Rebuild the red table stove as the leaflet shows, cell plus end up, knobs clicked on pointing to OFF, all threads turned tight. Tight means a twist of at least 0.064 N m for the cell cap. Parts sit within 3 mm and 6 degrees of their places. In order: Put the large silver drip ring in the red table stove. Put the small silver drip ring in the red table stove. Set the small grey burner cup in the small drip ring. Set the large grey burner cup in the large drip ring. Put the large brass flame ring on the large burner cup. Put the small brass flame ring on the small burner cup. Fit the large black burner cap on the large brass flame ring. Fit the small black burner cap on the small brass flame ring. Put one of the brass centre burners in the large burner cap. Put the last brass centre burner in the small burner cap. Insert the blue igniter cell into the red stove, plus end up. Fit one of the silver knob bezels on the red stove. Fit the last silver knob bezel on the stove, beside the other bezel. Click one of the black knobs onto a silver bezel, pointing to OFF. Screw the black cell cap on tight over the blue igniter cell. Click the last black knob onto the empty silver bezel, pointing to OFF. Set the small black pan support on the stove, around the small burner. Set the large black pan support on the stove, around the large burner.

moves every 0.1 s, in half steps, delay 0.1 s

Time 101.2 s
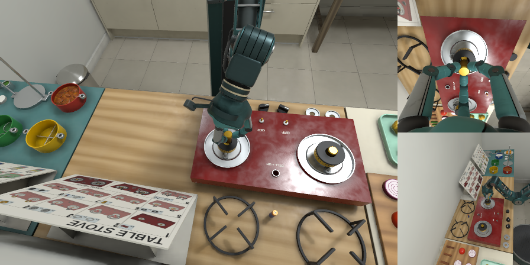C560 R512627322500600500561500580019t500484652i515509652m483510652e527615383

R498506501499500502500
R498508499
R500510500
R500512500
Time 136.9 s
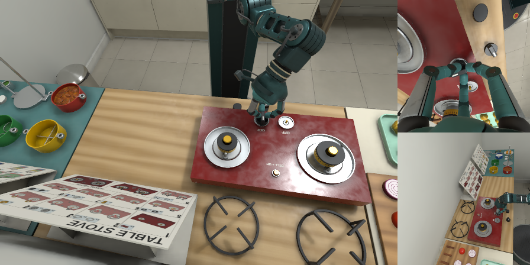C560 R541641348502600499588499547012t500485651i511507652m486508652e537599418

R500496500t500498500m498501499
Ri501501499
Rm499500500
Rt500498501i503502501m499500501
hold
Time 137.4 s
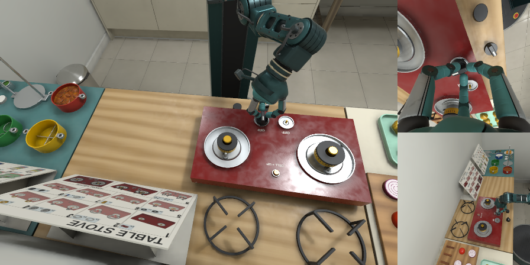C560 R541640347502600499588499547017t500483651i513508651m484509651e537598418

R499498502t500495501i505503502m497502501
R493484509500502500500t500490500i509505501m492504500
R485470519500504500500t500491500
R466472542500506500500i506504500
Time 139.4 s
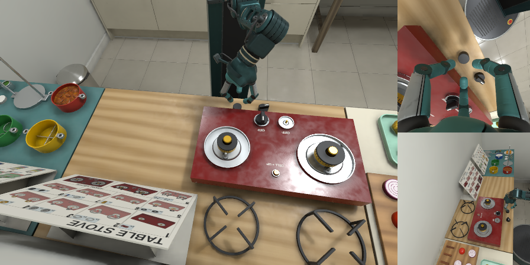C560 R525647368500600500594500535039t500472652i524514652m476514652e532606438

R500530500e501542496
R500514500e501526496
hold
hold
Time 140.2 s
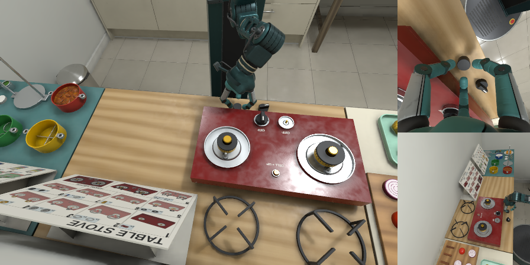C560 R525654368501600500594500535039t500472652i524514652m476514652e532614437

R500532500t500508500i493496500m507496500
R500526500t500501500i498499500m501499500
R500516500t500505498i493496497m507496497
Rt500503500i499500500m503498500
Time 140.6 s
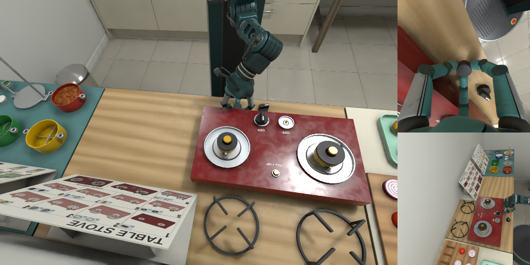C560 R525660368501600500594499535030t500476652i520512652m479512652e532614439

R500500500i501500501
Rt500501499i497498499m502499499
Rt500505497i490494495m508496496
Ri491495496
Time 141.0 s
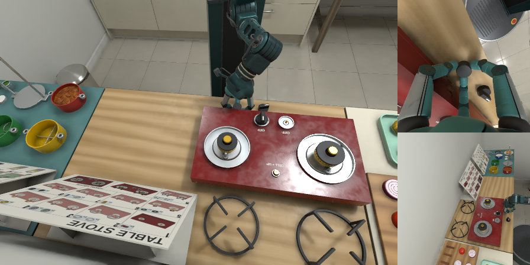C560 R525660368501600500594500535028t500478652i520511652m480511652e532614439

Rt500506498m509495496
Rt500507497i492495496m509494495
R500496500i491495496m510494495
R500476500t500507497
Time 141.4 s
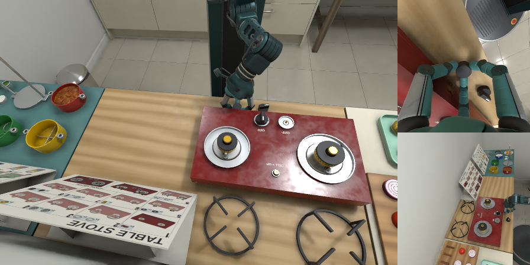C560 R525660368501600500594500535026t500478651i519511651m481511651e532614439

R501452496i490494496
R504426485500494500500t500508497m510494495
R508410465499486502500m510493495
R514418433499474502500t500509496i489494494m511493494
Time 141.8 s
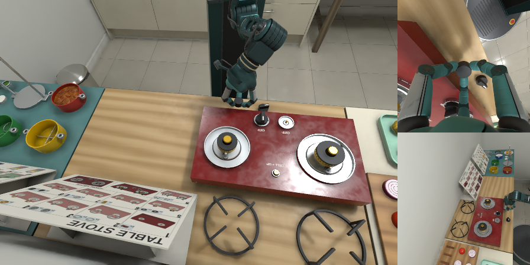C560 R525648366500600499593500538026t500478651i518511652m481511651e532614435

R521436402500462500500t500510496i487493494m513492494
R527458385502456499500m513492493
R531474378502452501500m513491493
R533488378500448500500m513491493
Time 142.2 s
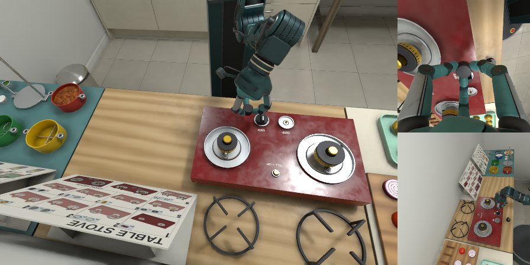C560 R531635342500600501575500566026t500479651i518511651m482511651e536611409

R538496378498446499500
R539500380498446499500
R541502381498448499500
R539510386497452497500
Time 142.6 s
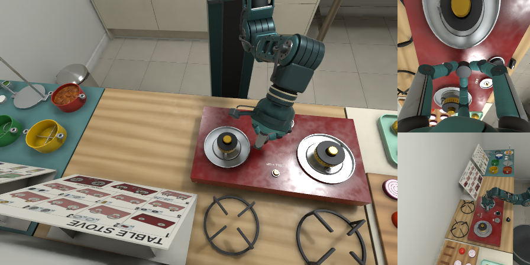C560 R538634319499600501547499588026t500479651i518511651m482511651e538606395

R536518400497460497500m513491493
R524528434496474499500m513491493
R513534468496488499500m513491493
R505526491498496499500m513491493
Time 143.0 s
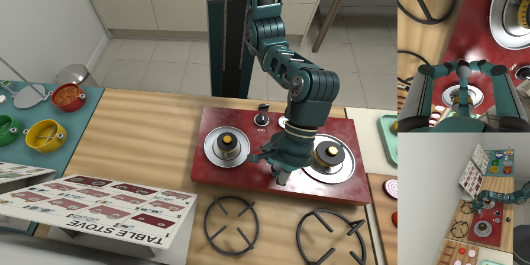C560 R545640300499600500523500597026t500479651i518511651m482511651e540598381

Rm513491493
Rm513491493
Rm513491493
Rm513491493
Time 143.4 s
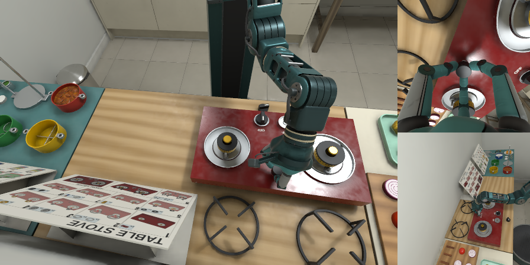C560 R545641300500600500523500597026t500479651i518511651m482511651e540598381

R500502500m513490493
R500504500t500510495m513490493
R499508502m513490493
R499510502m512490493
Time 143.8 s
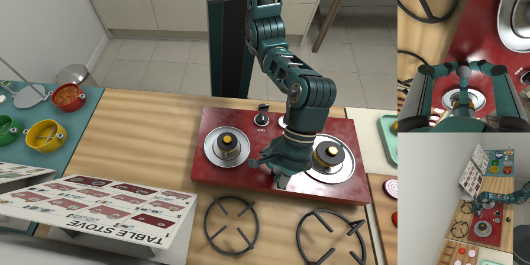C560 R545641300500600500523500597025t500479651i518511651m482511651e540598381

R500512500m513490493
R500512500m513490493
R500512500m513490493
R500510500m512490493
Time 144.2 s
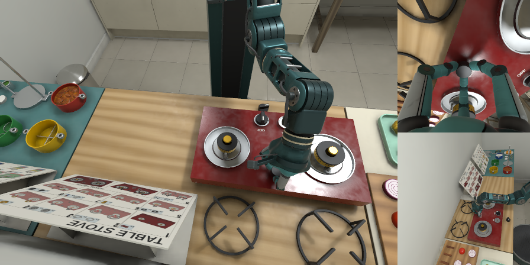C560 R545644300500600500523500597025t500479651i518511651m482511651e540598381

Rm512490493
Rm513490493
Rm512490493
Rm512490493
R500502500500520500500t500510496i488493495m512490493
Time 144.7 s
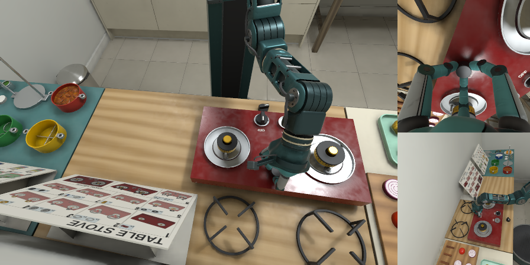C560 R545645300500600500523500597025t500479651i518511651m482511651e540598381

R500502500500560500500m512490493
R500502500500592500500i489494495m511490493
R502502499500604500500m511490494
R502502499500604500500t500509496m511490494
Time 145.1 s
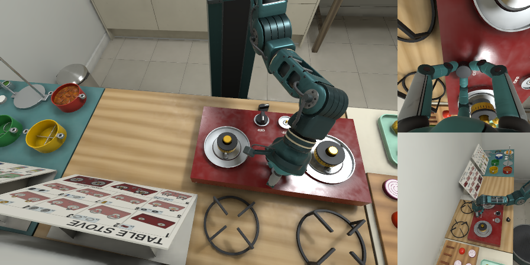C560 R545645300500600500566500575025t500479651i518511651m482511651e543596378

R501502498500604500500m511490494
R501502498500600500500m511490494
R501502498500588500500m511490494
R501502498500578500500i490494495m510490494
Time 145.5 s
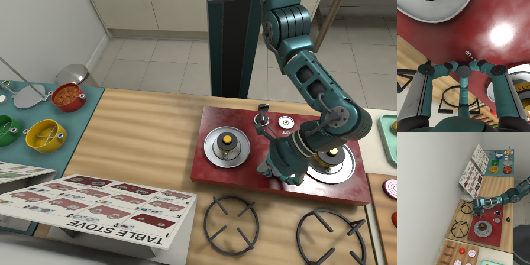C560 R545645300500600500600500502026t500479651i518511651m482511651e548581365

R501502498500556500500t500504498i495497498m505495497
R500502500502528501500t500499500i500500501m500500501
Ri501500500m499501500
R500502500500502500500t500498500i501501500m499501500
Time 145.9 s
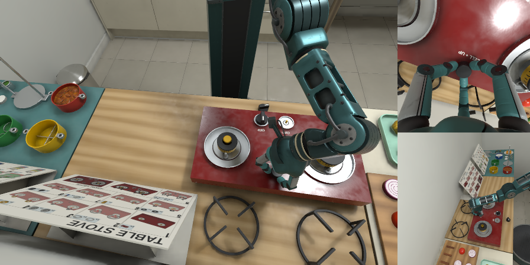C560 R545645300499600500597501476028t500477651i519511652m481511651e549571358

R501502498501484498500
R501502498501454498500
R500500500500436500500
R501500502498422499500
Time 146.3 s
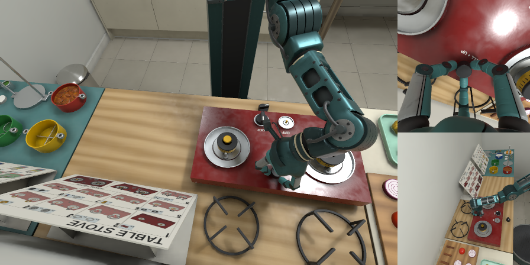C560 R545645300500600501600500497031t500476651i521512652m480512651e548576361

R502500501498406499500
R499500502500396500500
R498500501500396500500
R498500499498396499500t500501500
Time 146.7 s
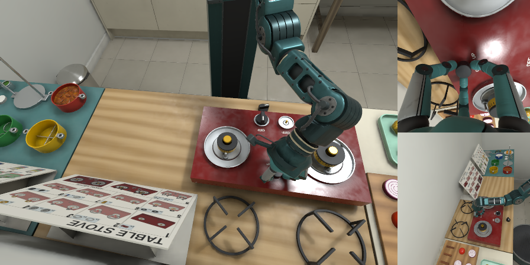C560 R545645300500600501578499563031t500475651i521512652m480512651e545591374

R498500499498396499500t500498501i501500500m498501501
R500500500498422499500t500502502i498499501m501499502
R498500499t500502501i501500500
R498502499500520500500t500499500i499500500m499500500
